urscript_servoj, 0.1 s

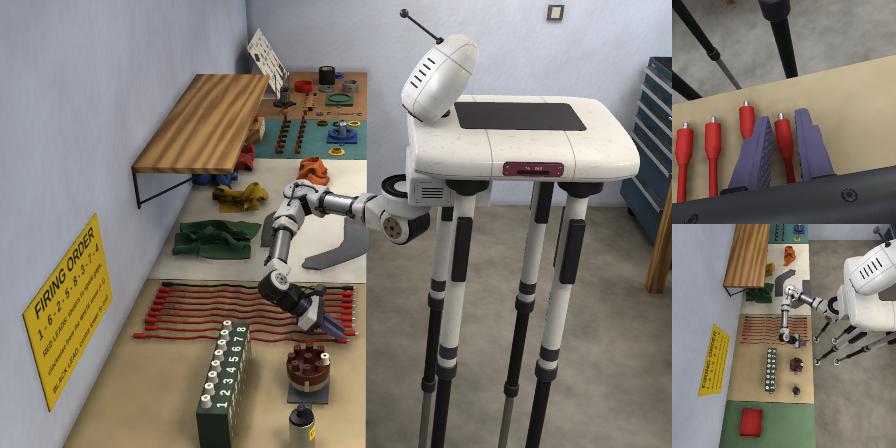R joints 40 85 -107 126 125 -84 80, 408 150 37, -76 1 -65, 0 100 1, 20. Torso joints 670. Base. Camera 344 1630 1202, 4 -87 -49, -100 -5 0
servoj([0.6948, 1.4790, -1.8734, 2.2061, 2.1897, -1.4607, 1.4025])
rq_move(209)
set_torso([0.670])
set_base([0.000, 0.000, 0.0000])

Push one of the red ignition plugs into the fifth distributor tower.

servoj([0.6844, 1.4546, -1.9263, 2.1753, 2.1508, -1.4468, 1.3788])
set_torso([0.671])
